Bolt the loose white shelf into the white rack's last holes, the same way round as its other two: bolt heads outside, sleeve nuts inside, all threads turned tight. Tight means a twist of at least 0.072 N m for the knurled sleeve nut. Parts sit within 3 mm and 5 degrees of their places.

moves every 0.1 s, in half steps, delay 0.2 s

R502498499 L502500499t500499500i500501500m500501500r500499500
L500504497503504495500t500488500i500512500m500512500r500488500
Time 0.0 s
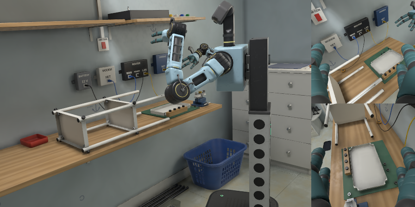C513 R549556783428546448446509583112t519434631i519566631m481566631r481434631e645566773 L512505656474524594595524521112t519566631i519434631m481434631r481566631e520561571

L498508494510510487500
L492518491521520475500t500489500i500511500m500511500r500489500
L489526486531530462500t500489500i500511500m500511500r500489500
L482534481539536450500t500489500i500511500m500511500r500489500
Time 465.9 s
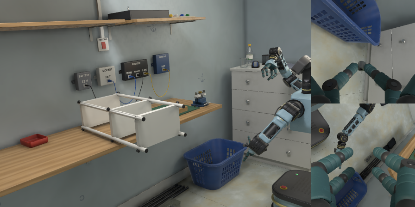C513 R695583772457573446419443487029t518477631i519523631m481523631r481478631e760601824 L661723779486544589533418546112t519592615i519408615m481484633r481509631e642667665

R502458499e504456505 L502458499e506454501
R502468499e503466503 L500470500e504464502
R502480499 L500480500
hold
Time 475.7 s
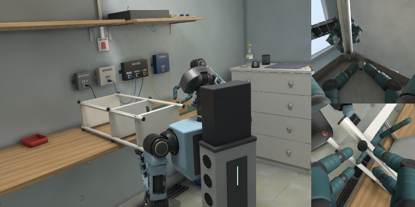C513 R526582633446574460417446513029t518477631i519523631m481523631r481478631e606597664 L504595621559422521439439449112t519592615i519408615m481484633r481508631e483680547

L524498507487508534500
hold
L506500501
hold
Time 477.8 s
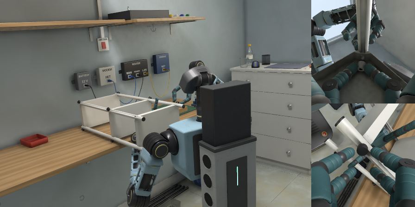C513 R523585631446574460417447513024t518480631i519520631m481520631r481479631e605598665 L511594623577440521452423458112t519592615i519408615m481484633r481509631e467675552

hold
hold
L502498499
hold
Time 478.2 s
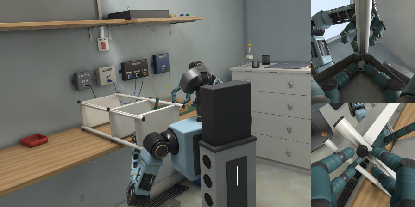C513 R523585631446574460417446513025t518479631i519521631m481521631r481479631e605598665 L512593623578441521453423457112t519592615i519408615m481484633r481509631e467675553

hold
Rt500505500i500495500m500496500r500505500
hold
Rt500506500i500495500m500496500r500505500
Rt500506500i500495500m500496500r500505500
Rt500502500i500495500m500496500r500505500
Rt500500499i500499500m500496500
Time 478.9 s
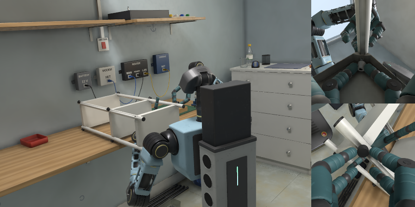C513 R523585631446574460417446513016t518485631i519517631m481517631r481484631e605598665 L512593623578441521453423457112t519592615i519408615m481484633r481509631e467675553

Rt500504498i500495498m500497499r500503499
Rt500510496i500488495m500491496r500509496
Rt500514495i500481492m500485493r500516492
Rt500514495i500479491m500485493r500516492
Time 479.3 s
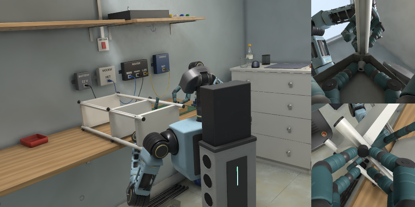C513 R523585631446574460417446513014t518485631i519516632m481513630r481488631e605598665 L512593623578441521453423457112t519592615i519408615m481484633r481509631e467675553

hold
Ri500479490r500510495
hold
hold
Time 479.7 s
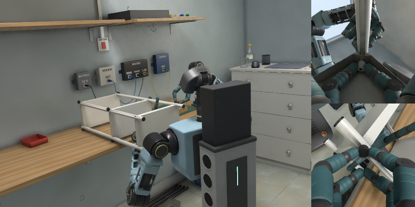C513 R523585631446574460417446513012t518487631i519515631m481507628r481495628e605598665 L512593623578441521453423457112t519592615i519408615m481484633r481509631e467675553

L503498497498500501500
R502498496 L504496499
hold
L504494499
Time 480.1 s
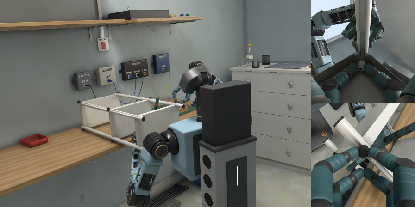C513 R523585631446574460417446513012t518487631i519515631m481507628r481495628e605598665 L512593623578441521453423458112t519592615i519408615m481484633r481509631e466675553

L504494499
L506494501
L504494502
hold
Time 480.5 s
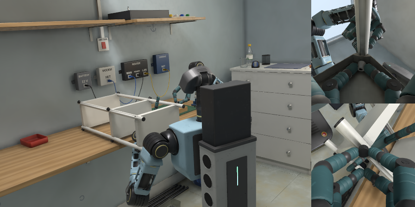C513 R523585630446574460417446513012t518487631i519515631m481507628r481495628e605598665 L513592623578441522453422458112t519592615i519408615m481484633r481509631e466675554

L503496500
L503496500
hold
hold
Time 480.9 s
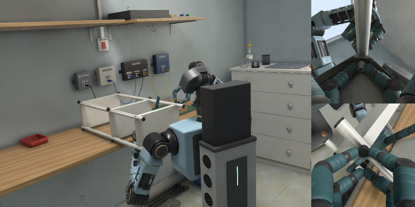C513 R523585630446574460417446513012t518487631i519515631m481507628r481495628e605598665 L513592624578441522453422458112t519592615i519408615m481484633r481508631e466674555

hold
R506502495475532476500
R512506493452564454500e521478494
R518506490432592436500e528470490
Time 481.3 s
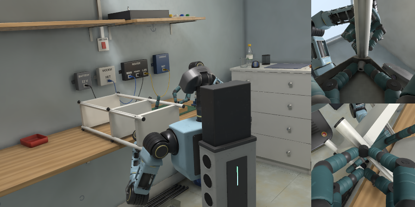C513 R523585630446574460417447513012t518487631i519515631m481507628r481495628e605598665 L513591624578441522453422458112t519592615i519408615m481484633r481508631e466674555

R518504488425604430500e531468487
R517502483422608427500e530468486
R514498483421610425500
R512496480421610425500
